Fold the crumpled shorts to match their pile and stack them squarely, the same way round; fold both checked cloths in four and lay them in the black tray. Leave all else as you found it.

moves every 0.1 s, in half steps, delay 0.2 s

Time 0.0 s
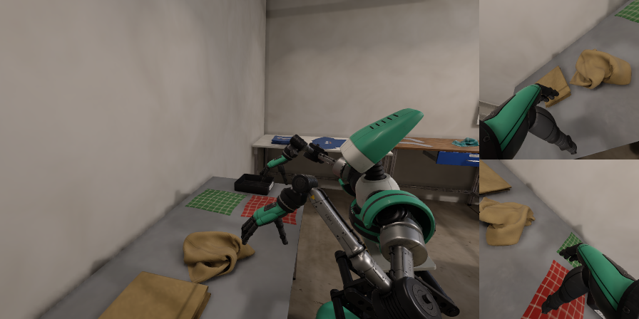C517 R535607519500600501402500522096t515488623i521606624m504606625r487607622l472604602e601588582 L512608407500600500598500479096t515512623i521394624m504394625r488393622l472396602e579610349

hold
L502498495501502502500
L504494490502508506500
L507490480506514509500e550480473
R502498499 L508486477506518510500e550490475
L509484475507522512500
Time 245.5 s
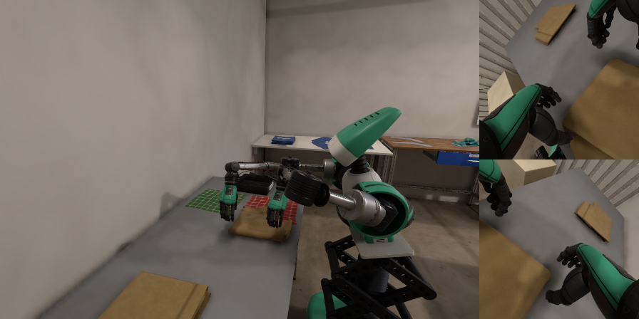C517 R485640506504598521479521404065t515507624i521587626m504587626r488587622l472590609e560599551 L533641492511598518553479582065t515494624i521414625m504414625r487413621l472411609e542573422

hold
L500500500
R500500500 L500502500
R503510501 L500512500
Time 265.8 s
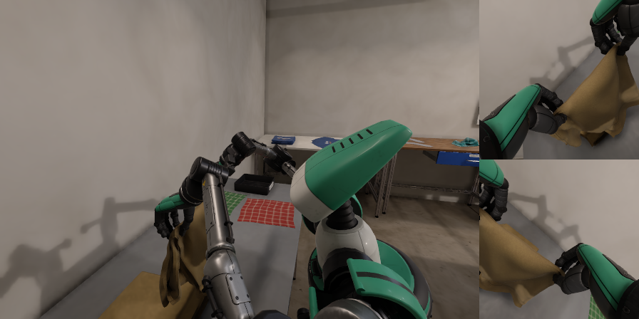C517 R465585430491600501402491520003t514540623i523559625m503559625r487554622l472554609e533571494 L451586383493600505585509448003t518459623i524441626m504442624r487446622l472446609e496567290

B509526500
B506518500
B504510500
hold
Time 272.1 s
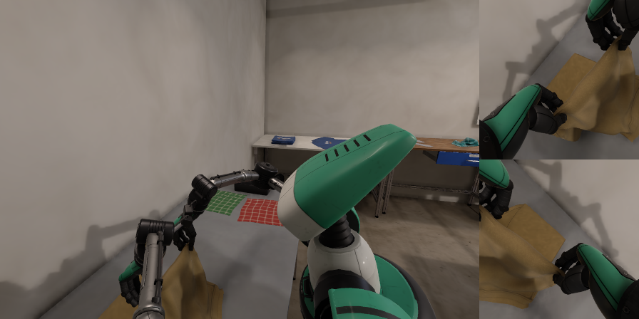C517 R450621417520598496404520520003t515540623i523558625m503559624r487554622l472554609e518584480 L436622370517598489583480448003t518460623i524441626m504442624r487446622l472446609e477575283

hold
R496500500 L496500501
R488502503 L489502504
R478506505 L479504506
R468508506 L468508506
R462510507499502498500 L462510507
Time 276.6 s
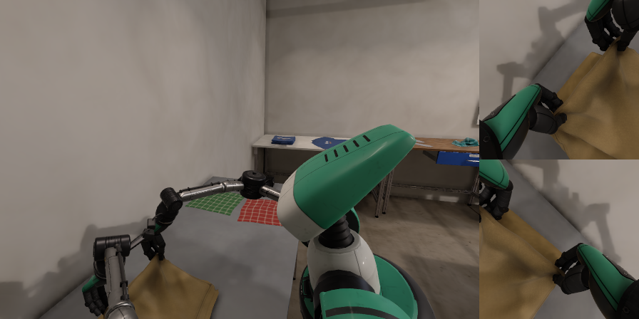C517 R423634422521598495404521520003t515540623i523558625m503559624r487554622l472554609e506589470 L410634375518598489583479448003t518460623i524441626m504442624r487446622l472446609e469582297

R477520503 L476518505
R476522505 L474520506
R474522506 L476522505
R476522505501500502500 L475520503
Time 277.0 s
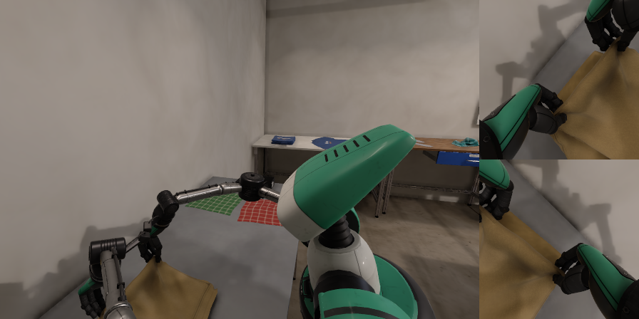C517 R419637422521598495404522520003t515540623i523558625m503559624r487554622l472554609e504591468 L406638376518598489583479448003t518460623i524441626m504442624r487446622l472446609e468584300

R475522503 L475520503
R478522505 L475522503
R475522503 L476522505
R476524505 L478524505
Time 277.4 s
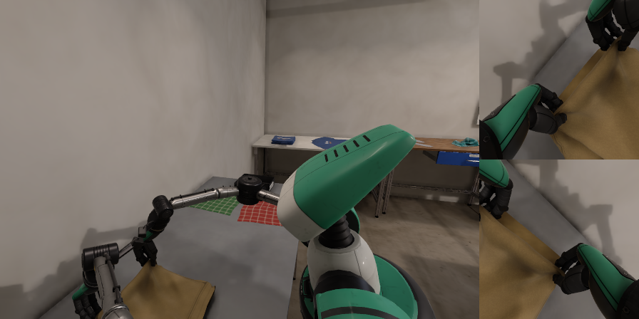C517 R414642424521598496404521520003t515540623i523558625m503559624r487554622l472554609e502593465 L401642377518598489583479448003t518460623i524441626m504442624r487446622l472446609e466587304

R478524505 L478522505
R478524505e489506483 L478524505
R478524505 L478522505
R478524505 L478524505
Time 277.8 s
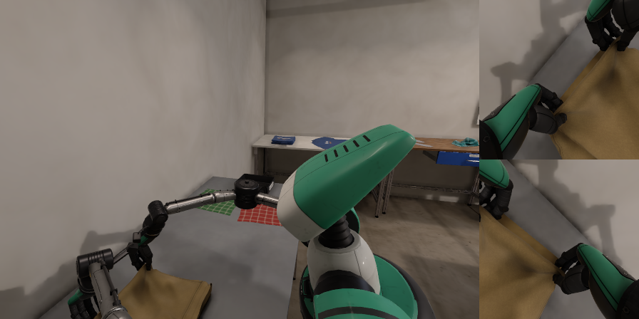C517 R410647424521598496404521520003t515540623i523558625m503559624r487554622l472554609e499596462 L396647378518598489583479448003t518460623i524441626m504442624r487446622l472446609e465591308

R480524504 L478524505
R484520502 L483520505
R488514503 L488514503
R494508500 L494506500
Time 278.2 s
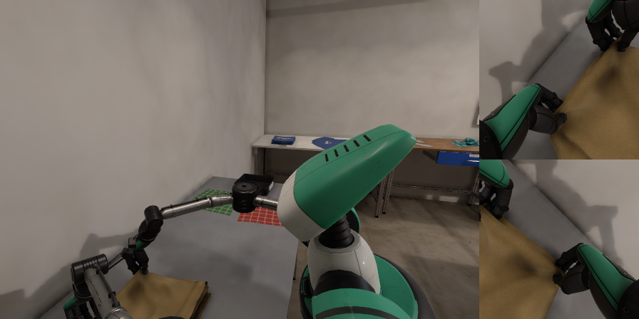C517 R405651425521598496404521520003t515540623i523558625m503559624r487555622l472554609e497598458 L392652379518598489583479448003t518459623i524441626m504442624r487446622l472446609e465594313

hold
hold
hold
R499500503 L499500503
R498498505 L498498505
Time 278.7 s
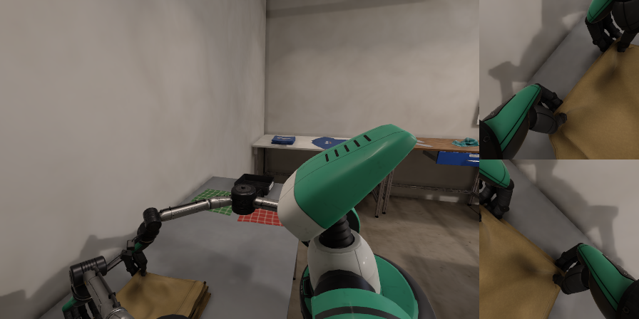C517 R404653425520598496404521520004t515540623i523558625m503559625r487555622l472554609e496599457 L391653379518598489583479448003t518459623i524441626m504442625r487446622l472446609e464596315

R499498507 L496498506
R499498507 L498498505
R498498505501500502500
L499498503
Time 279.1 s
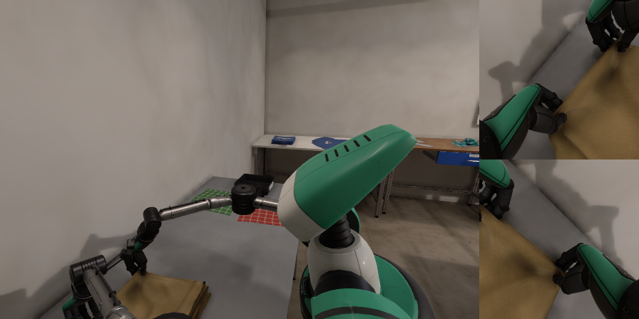C517 R404653426520598496404521520004t515540623i523558625m503559625r487555622l472554609e496599457 L390653380518598489583479448003t518459623i524441626m504442625r487446622l472446609e464596316

hold
R500500500
hold
hold
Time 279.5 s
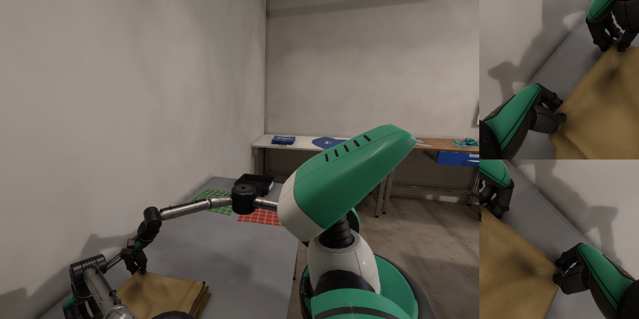C517 R404653427520598496404520520004t515540623i523558625m503559625r487555622l472554609e496599457 L390653380518598489583479448003t518459623i524441626m504442625r487446622l472446609e464596317

R498498501m501491497 L500498500
R496496501t503522491i497486495m501493498r501500500l500502500 L496494501t500479491i497515495m500506498r500499500l500498500
R494494500t501502498i498499498m501502499r500507500l499509500 L494492502t498498498i497502498m500498500r500492500l499491500
R492492501t500495501i498501500m500501500r500505499l500506500 L493492503t497505501i498500500r500494500l500494500
R492492501t501488501i500507500m500507500r500510499l500508500 L493494503t497513501i498493499m500493500r501491499l500492500
R493494503t501481501i500514500m500513500r500512500l500511500 L494494500t498520501i499487499m500487500r501491499l501489500
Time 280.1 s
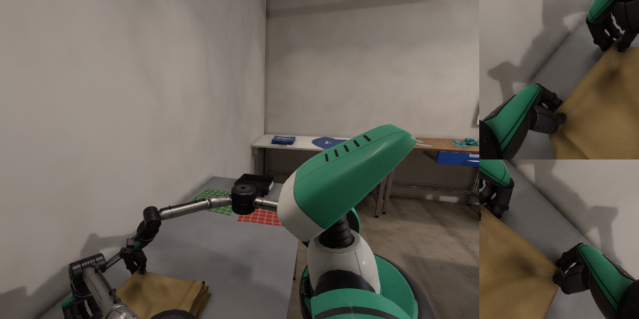C517 R403652427520598496404520520005t514539623i521559625m504559625r487557622l472557609e496599457 L389652380518598489583479448004t518460623i522441626m504441625r487444622l472443609e464596317

Rt501476500i500521499m500516500r500517500l501517500 L496496500t498525499i499479498m500484500r500486500l500487501
R500498500t500480500i500519500m500517500r501512500l500516500 Lt500520500i500481500m500482501r500483501l500484500
Rm500513500r500514500l501513500 Lm500487500l500486500
Rr500509500l501507500 Lr500489500l501490499
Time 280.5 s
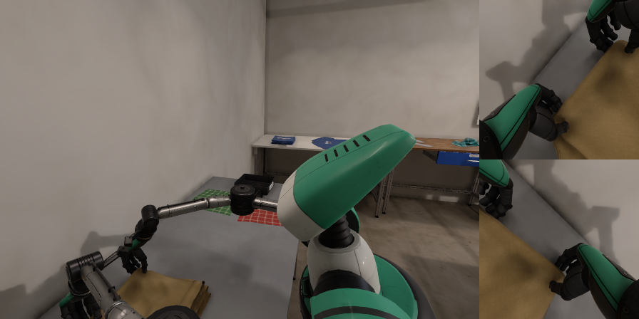C517 R402651427520598496404520520036t516521624i521572625m504572625r487571622l472571610e495599455 L388651380518598489583479448036t515479624i521428625m504429625r488432621l473430610e465596319

Rt500499500m500503500l501505500 Lt500501500l500494499
Rl500504500 Ll500496499
hold
R496492501501500502500 L498492501501500502500l500499500
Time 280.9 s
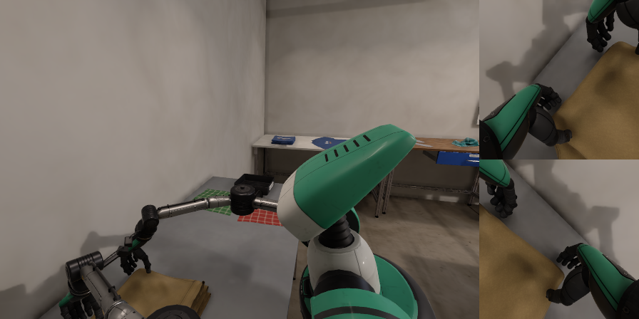C517 R402651427520598496404520520060t515509624i521584625m504584625r487584622l473584610e495598455 L388651380518598489583479448060t515491624i521416625m504416625r488417622l473416609e465596319

R490478502500500506500 L492478501503500507500
R488456503503500512500 L490456502507500512500e501474480
R493436503503500518500 L491438499509498518500
R507424506504498520500e521464535 L503426490511496517500
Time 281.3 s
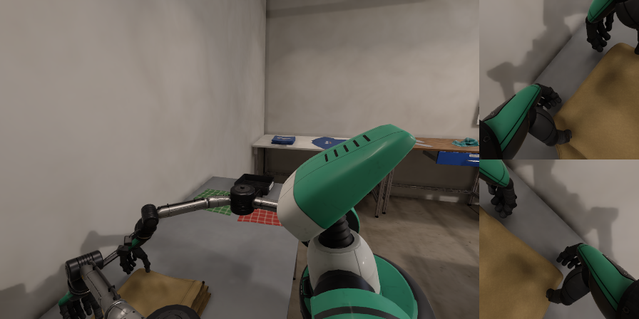C517 R401649427518598496404519520060t515509624i521584625m504584625r487584622l472587610e495598455 L387650381516598490583481448060t515491624i521416625m504416625r488415622l472413609e465595319

R523424510502494514500 L517428478507496512500
R539432517501494508500 L531434466505494507500
R550440523500494506500 L540442460504494505500
R556446527500494506500 L545446456504494505500
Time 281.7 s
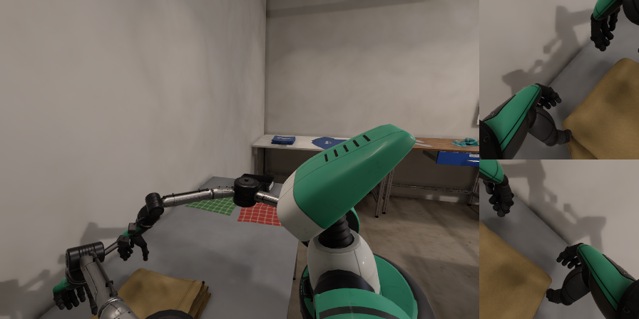C517 R401636429506600499402507519060t515509624i521584625m504584625r487584622l472587610e499592461 L387637379505600496586493449060t515491624i521416625m504416625r488415622l473413609e466588309

R563452528500494506500 L549450455502494506500e527470427
R567462531501494504500 L551454456501494504500e530472430
R569472537501494502500 L554458457501494502500e531478438
R568480541500494500500 L553462459500494500500e531480444
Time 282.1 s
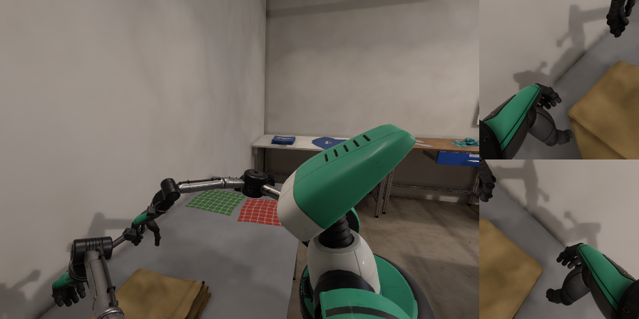C517 R412625434501600499401502515060t515509624i521584625m504584625r487584622l472587610e509589473 L395626371501600499588499453060t515491624i521416625m504416625r488415622l473413609e470582294

R567484544500494500500 L552464462499494498500e528486452
R567486544500494500500 L551466466499496498500e529490454
R568488546499494498500 L550470469499496498500e527494459
R566488547499496498500 L548474470499496498500e524496464
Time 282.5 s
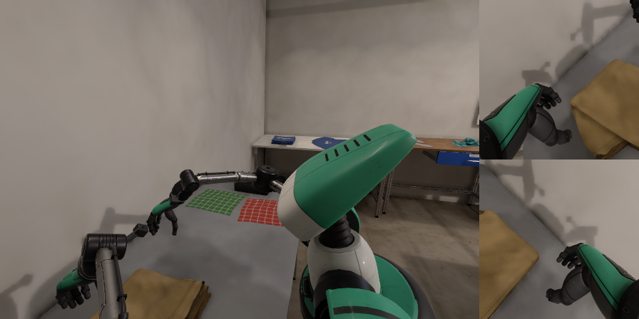C517 R425621442500600500401500511060t515509624i521584625m504584625r487584622l472587610e521588483 L406618363499600499590500457060t515491624i521416625m504416625r488415622l473413609e476577282

R565490549501496497500 L549478472499496498500e528494463
R565492549502496499500 L548480474500496500500
R565494549500496500500 L548486474500496500500
R559498545499496498500 L543492478499496498500
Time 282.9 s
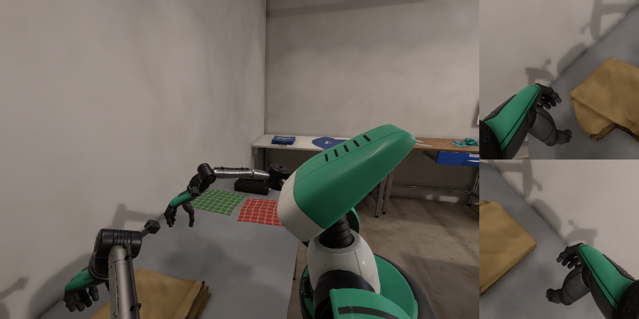C517 R439619451500600500400500508060t515509624i521584625m504584625r487584622l472587610e535590491 L416613357500600499591500459060t515491624i521416625m504416625r488415622l473413609e482576274

R547498535499496498500 L534496484
R529500523 L520498490499498498500
R513500510 L509500494
hold
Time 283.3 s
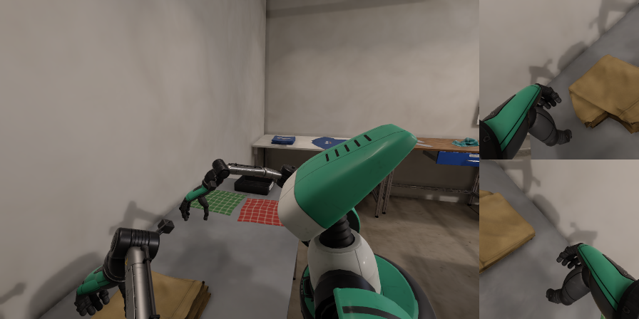C517 R451618460500600500400500505060t515509624i521584625m504584625r487584622l472587610e548593495 L425611352500600499592500462060t515491624i521416625m504416625r488415622l473413609e486577269

L500500500
hold
hold
B499498500
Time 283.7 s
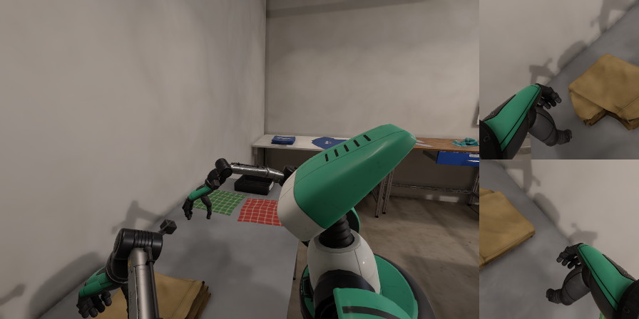C517 R452618461500600500400500504060t515509624i521584625m504584625r487584622l472587610e550593495 L426611352500600499592499462060t515491624i521416625m504416625r488415622l473413609e487577268

B498494500
B496490500
B495486499
B493483499
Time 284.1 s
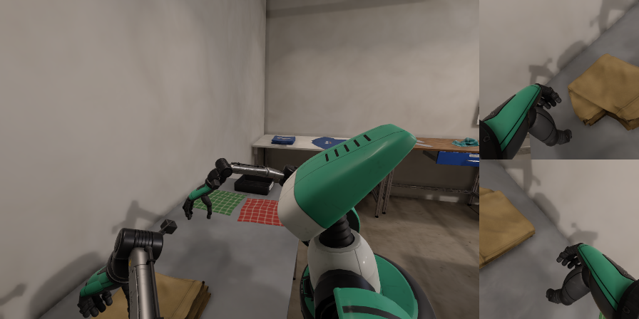C517 R453618462501600500400501504060t515509624i521584625m504584625r487584622l472587610e551593496 L426611353501600499592499462060t515491624i521416625m504416625r488415622l473413609e487577269

B492479499
B490475500
B489471500
B487468499
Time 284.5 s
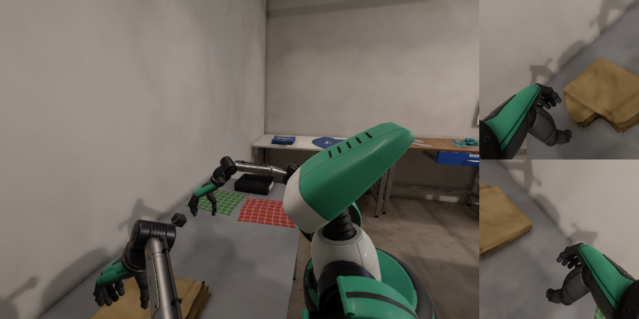C517 R457618469500600500400500505060t515509624i521584625m504584625r487584622l472587610e555593502 L430611360500600499592499462060t515491624i521416625m504416625r488415622l473413609e491577275

B486465499
B485461499
B484458499
B482455498
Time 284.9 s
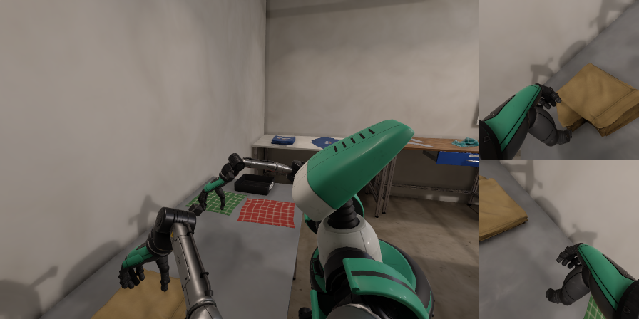C517 R465618481500600500400500505060t515509624i521584625m504584625r487584622l472587610e563593513 L439611372500600499592499462060t515491624i521416625m504416625r488415622l473413609e498577286

B481453498
B480450499
B480448499
B479446499
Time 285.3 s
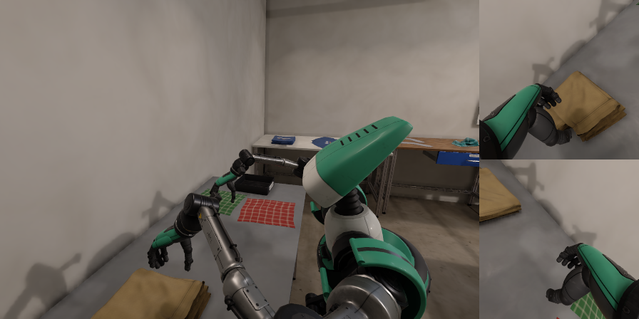C517 R477618498500600500400500505060t515509624i521584625m504584625r487584622l472587610e574593529 L449611389500600499592499461060t515491624i521416625m504416625r488415622l473413609e508577302

B478445498
B477443498
B477442498
B477441499
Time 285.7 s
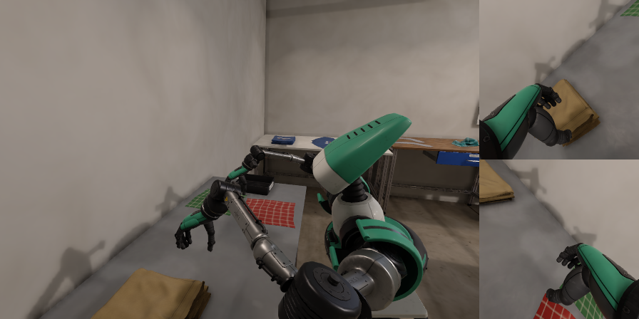C517 R490618518500600500400501506060t515509624i521584625m504584625r487584622l472587610e587593548 L463611409500600499592499461060t515491624i521416625m504416625r488415622l473413609e521577322

B477441499
B477440499
B476440498
B476440498
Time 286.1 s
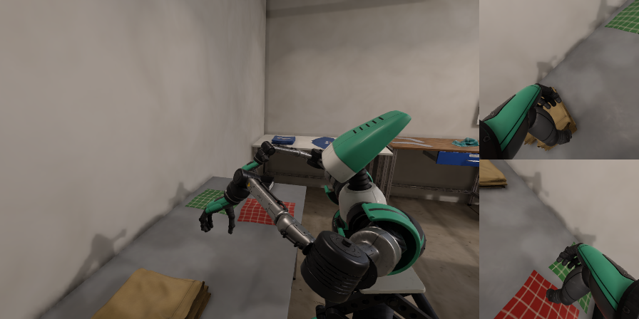C517 R505618539500600500400500506060t515509624i521584625m504584625r487584622l472587610e602593569 L477611430500600499592499460060t515491624i521416625m504416625r488415622l473413609e535577343

B476441498
B477442499
B478443499
B478444498
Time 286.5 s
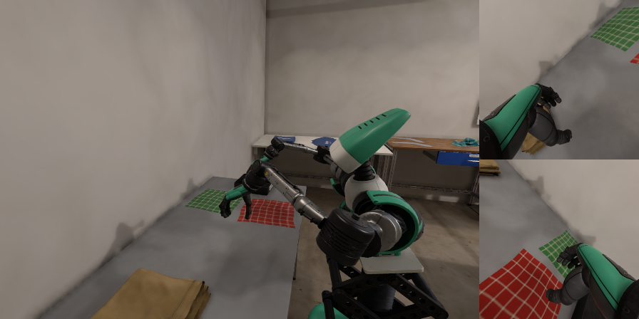C517 R521618561500600500400500507060t515509624i521584625m504584625r487584622l472587610e618593590 L492610452500600499592499460060t515491624i521416625m504416625r488415622l473413609e549577364

B479445498
B479447498
B480450499
B481452499
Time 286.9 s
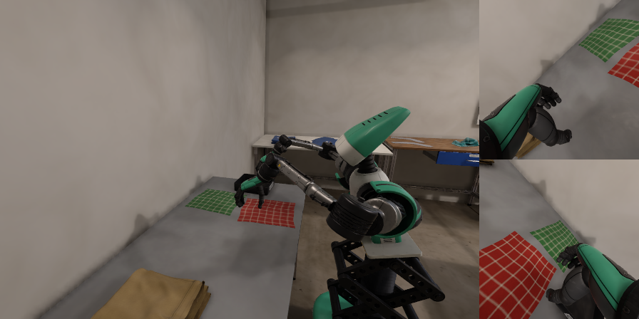C517 R535618581500600500400500507060t515509624i521584625m504584625r487584622l472587610e632593610 L506611473500600499591499460060t515491624i521416625m504416625r488415622l473413609e563577385

B482455499
B483457499
B484461499
B486463499
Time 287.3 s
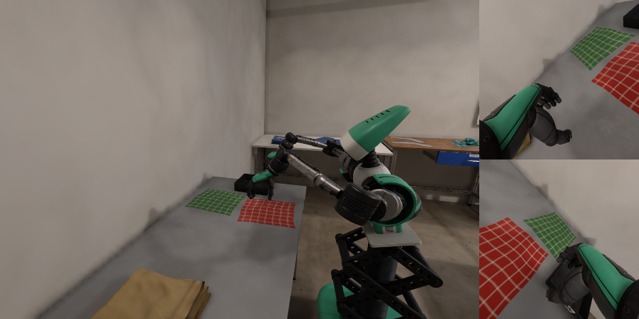C517 R547618598500600500400500507060t515509624i521584625m504584625r487584622l472587610e645593628 L518611490500600499591499459060t515491624i521416625m504416625r488415622l473413609e575577402

B487467499
B489470499
B490474499
B491477499
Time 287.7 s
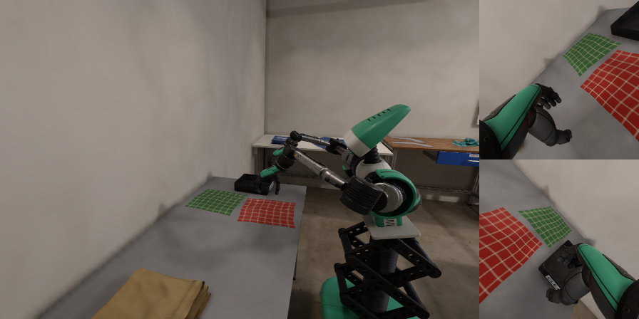C517 R557618611500600500400500508060t515509624i521584625m504584625r487584622l472587610e655593641 L527610503500600499591499459060t515491624i521416625m504416625r488415622l473413609e584577416

B492482500
B494486500
B496490500
B498493499
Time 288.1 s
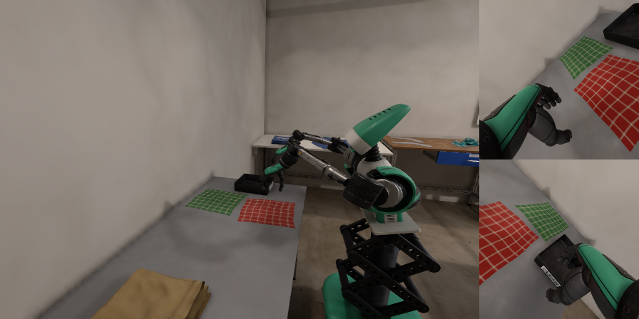C517 R562618619500600500400500508060t515509624i521584625m504584625r487584622l472587610e661593649 L532610511500600499591499459060t515491624i521416625m504416625r488415622l473413609e590577424

hold
hold
hold
hold
